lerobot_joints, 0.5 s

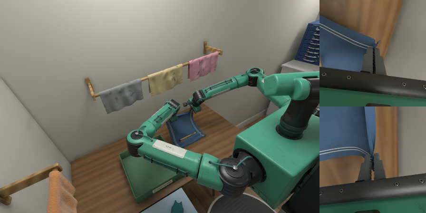R joints 96 21 -104 93 68 -70 -10, 686 -39 922, 45 0 -89, 89 -2 45, 6. L joints 95 37 -100 99 67 -69 -24, 694 162 936, 46 -2 -89, 89 -2 46, 2. Torso joints 592. Base. Camera -103 559 1730, 74 -32 -60, -48 -87 -13
{"right_j1.pos": 96.3, "right_j2.pos": 20.8, "right_j3.pos": -104.5, "right_j4.pos": 92.9, "right_j5.pos": 68.2, "right_j6.pos": -70.2, "right_j7.pos": -10.4, "right_grip.pos": 6, "left_j1.pos": 94.6, "left_j2.pos": 37.4, "left_j3.pos": -100.3, "left_j4.pos": 99.0, "left_j5.pos": 67.5, "left_j6.pos": -68.9, "left_j7.pos": -24.0, "left_grip.pos": 2, "t1.pos": 591.9, "forward.pos": 0.0, "left.pos": 0.0, "turn_left.pos": 0.0}

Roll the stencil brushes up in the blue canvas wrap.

{"right_j1.pos": 98.1, "right_j2.pos": 22.5, "right_j3.pos": -103.9, "right_j4.pos": 99.9, "right_j5.pos": 66.8, "right_j6.pos": -73.0, "right_j7.pos": -5.7, "right_grip.pos": 4, "left_j1.pos": 96.4, "left_j2.pos": 40.3, "left_j3.pos": -99.5, "left_j4.pos": 106.4, "left_j5.pos": 66.6, "left_j6.pos": -71.7, "left_j7.pos": -20.1, "left_grip.pos": 3, "t1.pos": 592.2, "forward.pos": 0.0, "left.pos": 0.0, "turn_left.pos": 0.0}
